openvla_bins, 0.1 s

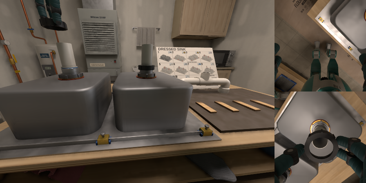R -229 -195 256, -1 94 34, -76 -23 61, 50, tips 0 -34 145, 12 33 147, -12 33 146. L -309 -182 48, 0 94 35, 70 -25 67, 126, tips 0 75 145, 12 -74 147, -12 -74 147. Base. Head -46 20. Camera 195, 0 -94 -34

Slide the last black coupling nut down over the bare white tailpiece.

128 128 128 128 128 128 71 128 128 128 128 128 128 128 128 128 128 128 128 128 128 128 255 128 128 128 128 128 128 128 128 128 128 127 128 128 128
